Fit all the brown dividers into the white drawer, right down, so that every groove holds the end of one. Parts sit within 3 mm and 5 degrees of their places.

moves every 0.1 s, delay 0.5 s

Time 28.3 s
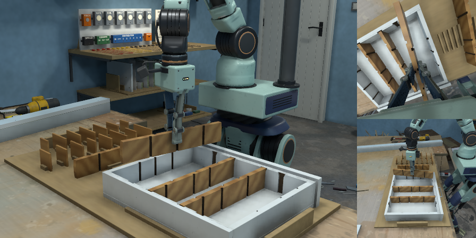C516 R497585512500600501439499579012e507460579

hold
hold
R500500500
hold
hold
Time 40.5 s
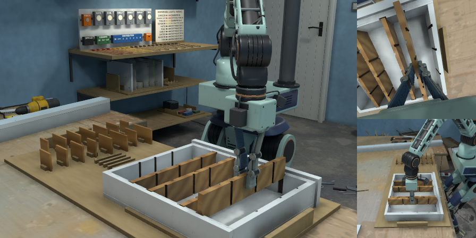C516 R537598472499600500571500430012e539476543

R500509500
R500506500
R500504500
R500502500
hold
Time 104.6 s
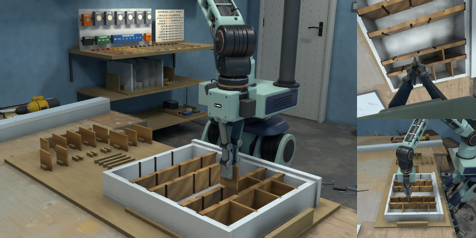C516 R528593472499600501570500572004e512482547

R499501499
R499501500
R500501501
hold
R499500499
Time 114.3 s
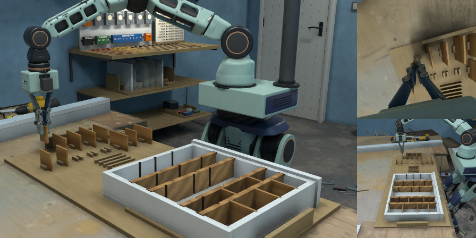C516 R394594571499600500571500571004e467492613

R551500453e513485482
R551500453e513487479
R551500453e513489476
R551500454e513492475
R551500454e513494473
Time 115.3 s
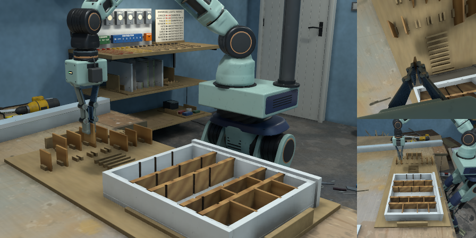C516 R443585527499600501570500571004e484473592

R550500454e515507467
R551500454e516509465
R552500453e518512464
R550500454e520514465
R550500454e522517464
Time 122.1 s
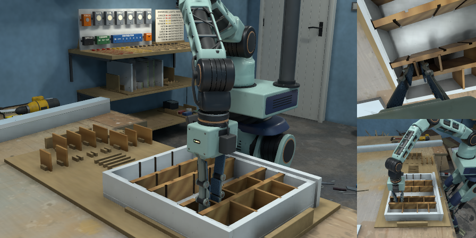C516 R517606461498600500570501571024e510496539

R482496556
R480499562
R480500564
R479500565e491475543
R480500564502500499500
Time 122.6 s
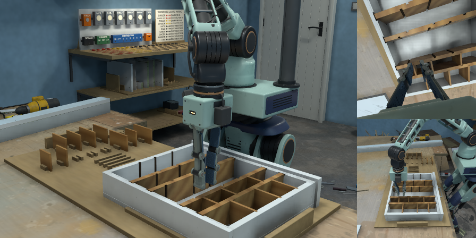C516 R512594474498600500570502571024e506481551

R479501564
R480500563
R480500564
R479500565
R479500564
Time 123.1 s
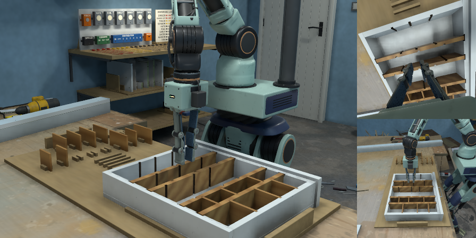C516 R501594509499600500570501571024e502465574

R479500564
R479500565
R480500564
R479500564
R479500565
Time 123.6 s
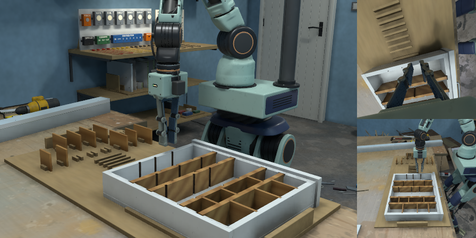C516 R490594543500600500570500571024e505455597

R479500564
R480500564e506499530
R481503558e502502528
R484508550
R488511537
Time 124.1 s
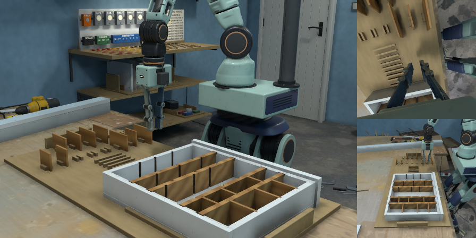C516 R478594579500600500570500571024e511451615

R492512522
R495510510
R498506503
R500503501
R500502500
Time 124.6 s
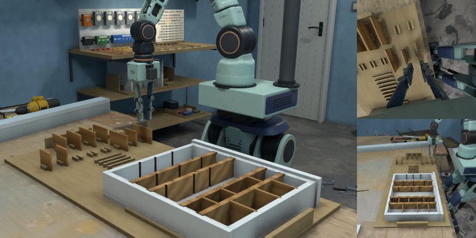C516 R469597607500600500570500571024e511453630

hold
hold
hold
hold
R500506499
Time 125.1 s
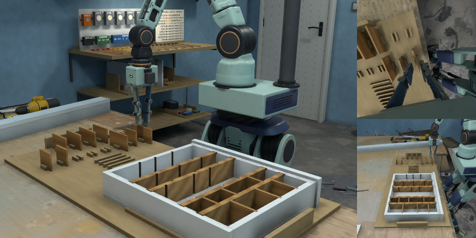C516 R468600610500600501570499571024e508455631

R500512499
R500517499
R500519500
R500516500
R500512500
R500506500500500500500
R500503500500500500476
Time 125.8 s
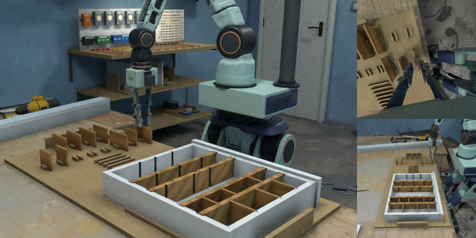C516 R468604610500600501570499571024e503457630

hold
hold
hold
hold
hold
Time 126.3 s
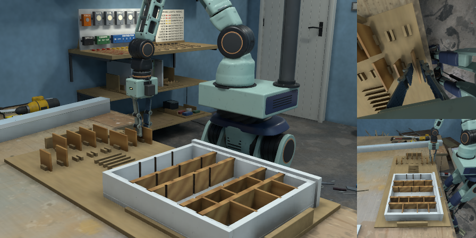C516 R468610610500600501570499571024e498460629

R500498500
R500490500
R500480500
R500467500
R501458498
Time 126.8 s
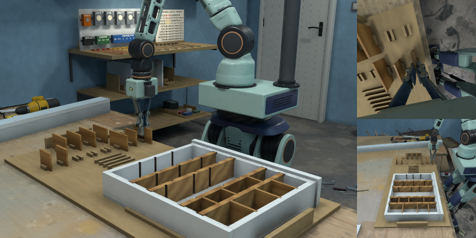C516 R468611610500600501570499571004e497460629

R506458490
R511462479
R519474465
R525486453
R528495446
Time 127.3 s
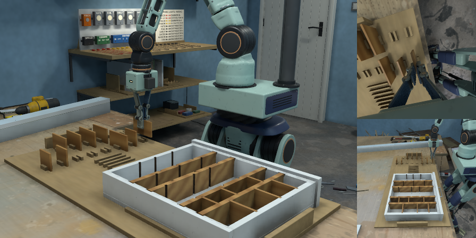C516 R468599610500600501570499571004e511453630

R530499442
R531501440
R532501440
R532501440e484504487
R532501440
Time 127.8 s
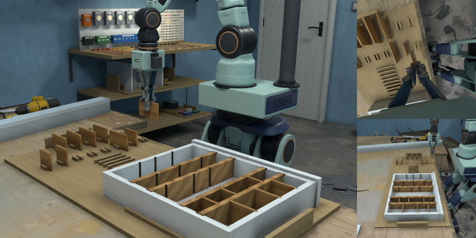C516 R477585593499600502570499571004e526446617

R531501440
R531501440
R532501439
R532501441
R532500441
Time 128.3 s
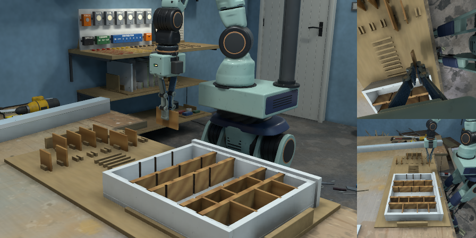C516 R494585562499600502570499571004e521447608

R531500442
R530500444
R528500447
R523501457e497517468
R517503468
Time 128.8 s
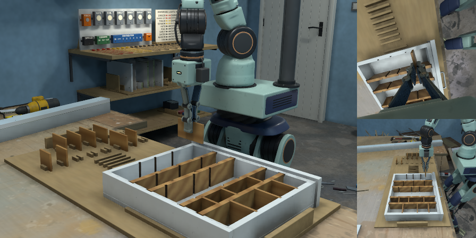C516 R511585530499600502570499571004e512454589

R510505480
R504505490
R501504497
hold
hold
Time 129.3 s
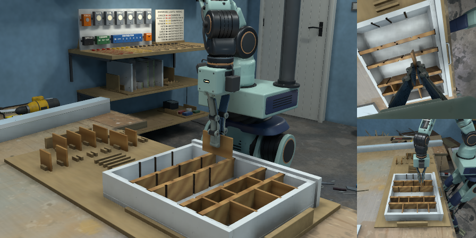C516 R526585503499600502570499571004e510463569

hold
hold
hold
hold
R500508501
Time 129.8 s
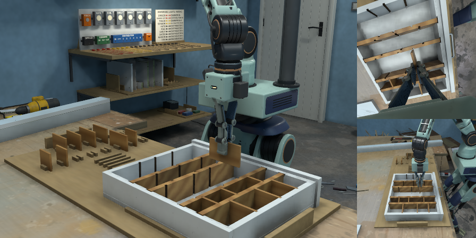C516 R527587499499600501570500571004e510465567

R500515501499499500500
R500516501
R500511501
R500507500
R500505500
hold
R501501500
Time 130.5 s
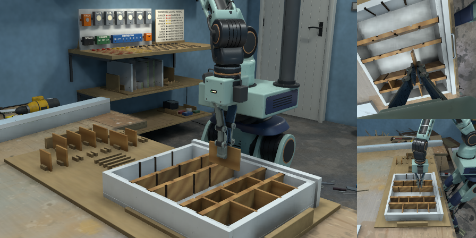C516 R527592499499600500570500572004e509467565

hold
R500500499
R499500500
R500501501
R500501501
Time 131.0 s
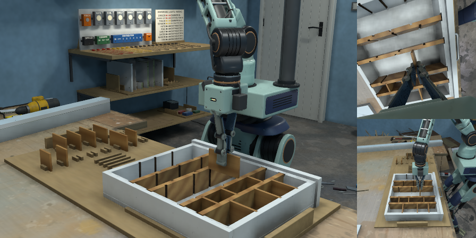C516 R527595499499600500570501572004e509468564

R499501499
hold
R500501500
hold
hold
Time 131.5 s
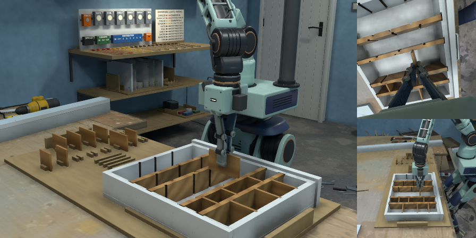C516 R527595499499600500570501572004e509468564

hold
R500504500
R500510500
R500516500
R500520500
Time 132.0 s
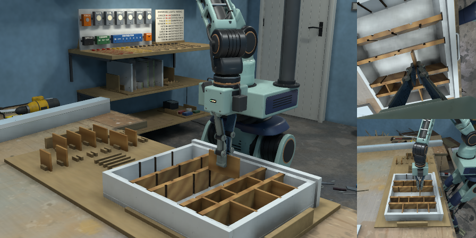C516 R527595499499600500570501572004e509468563

R501520500
R500517500
R500513500
R500509500
R500506500
R500503500
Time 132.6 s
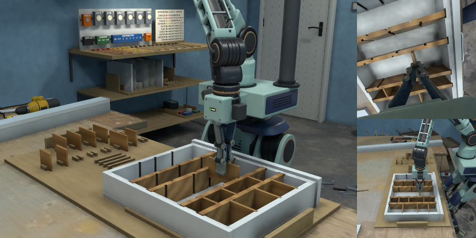C516 R527602499499600500570500572004e508471560

hold
hold
R500500500
hold
hold
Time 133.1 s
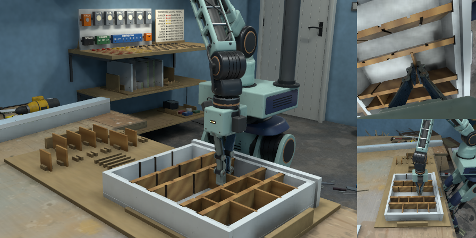C516 R527608499499600500569501572004e508474556

hold
R500500500500500500518
hold
hold
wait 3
R500497500
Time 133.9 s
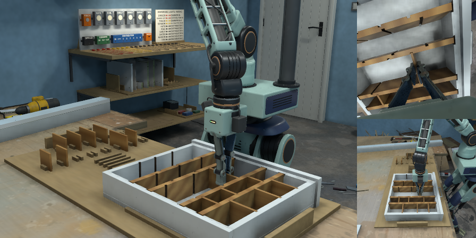C516 R528608499499600500569501572016e508474556

R500490500
R499481502
R496472504
R491471510
R482479522
R472489534
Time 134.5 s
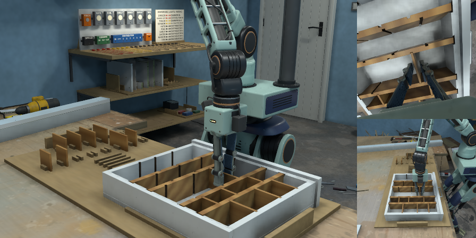C516 R527606499499600500570501572024e508473557

R464496543
R460499547
R458500549
R457500550
R458500551
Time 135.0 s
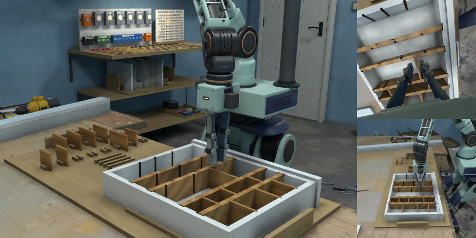C516 R520594508499600499570501572024e507464571

R458500551e494494537
R459500549e494496535
R458500550e496498534
R457500551e497499532
R457500551501501501500e496501531
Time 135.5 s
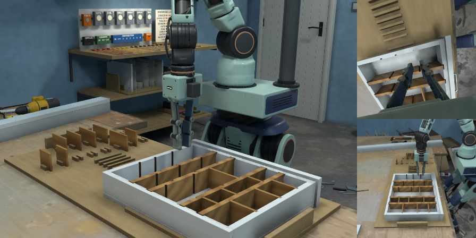C516 R497594535500600499569501572024e504457592

R457500550
R458500550
R460501548
R463504544
R470508537
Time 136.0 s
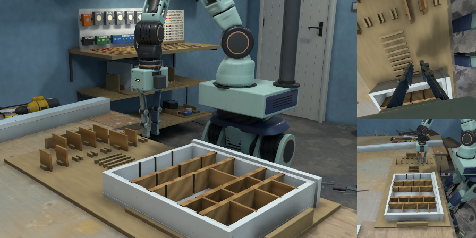C516 R474594562500600499570500572024e501456611

R477511528
R486512516
R493510507
R498506501
R500503500
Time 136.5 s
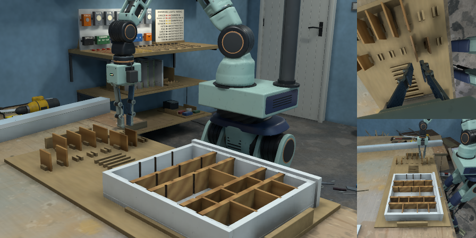C516 R453596587500600500570500571024e496460626

hold
hold
hold
hold
hold
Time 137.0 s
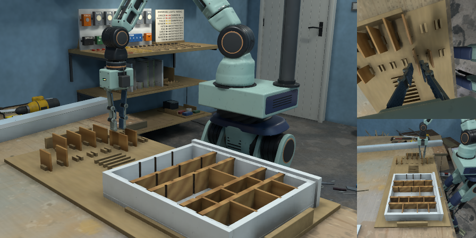C516 R449600591500600500570500571024e493463628

R500506500500500499500
R500513499501500499500
R500518499
R500519499
R500516500
R500511500
R500507500
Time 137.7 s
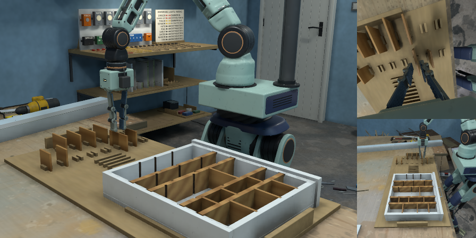C516 R450602591500600500570499571024e490465628

R500504500500500500476
hold
hold
hold
hold
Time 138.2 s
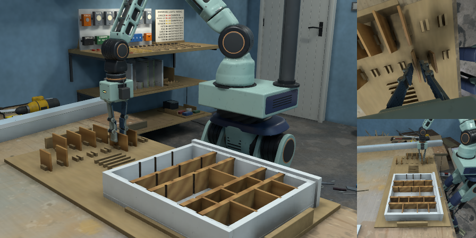C516 R450610591501600501570499571024e486469626

hold
R500498500
R500490500
R500480500
R500467500
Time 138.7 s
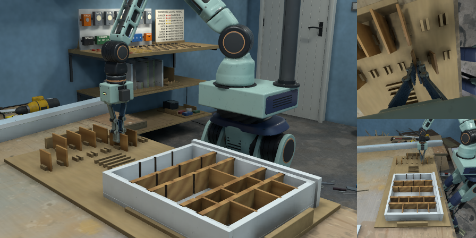C516 R450611591501600501570499571005e485469626

R501459499
R506458491
R513462481e526482496
R521473468
R528486458
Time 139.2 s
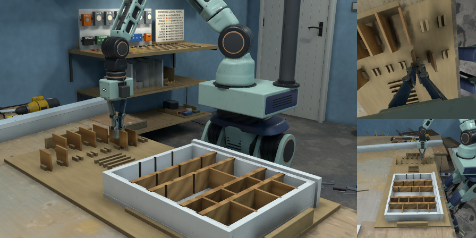C516 R449605591500600501570499571004e491464627

R532494450
R535498445
R536500444
R535501447
R536500446
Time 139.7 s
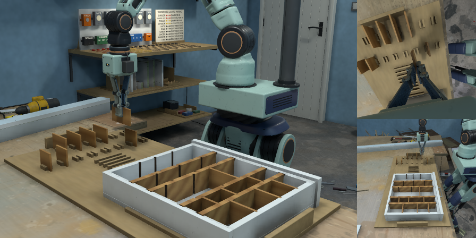C516 R456586581500600501570499571004e503455622

R535500446e494506473
R535500445e493508470
R535500445e494509467
R536500445
R536500446
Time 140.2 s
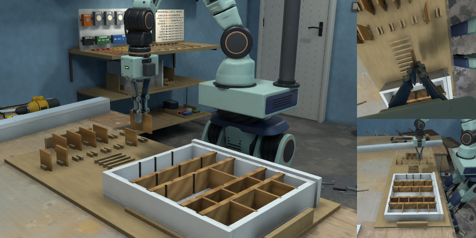C516 R475585552500600502570499571004e504454606

R535500445
R534500447
R534500448
R531500453
R525501461
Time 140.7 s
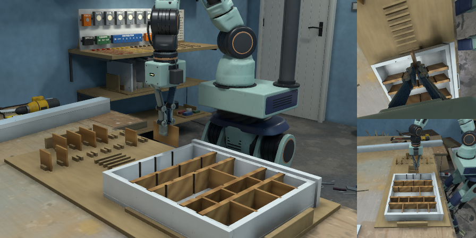C516 R495585523500600502570499571004e502460587

R519503470e503513478
R511505483e500509487
R505505492e499505494
R501503498
R500502500
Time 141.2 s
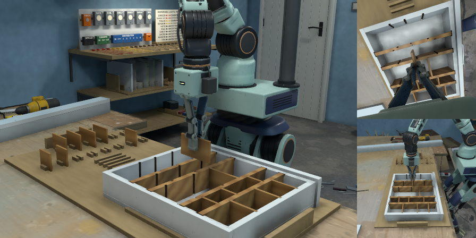C516 R511585498500600502570499571004e504467569

R500501500
hold
hold
hold
hold
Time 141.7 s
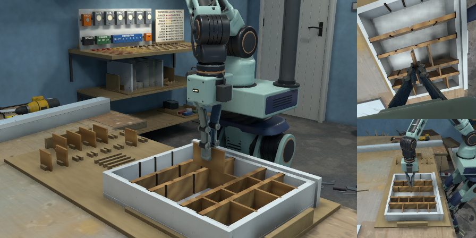C516 R517587489500600501570499571004e504472562

R500507500
R500514500499499501500
R500515500
R500510500
R500507501
R500505501
hold
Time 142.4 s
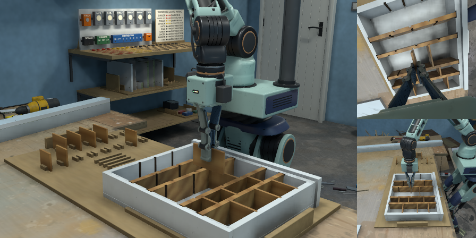C516 R517588489500600501570500571004e504472561

R501500500
R500500499
R499501498
R499501500
R500501502
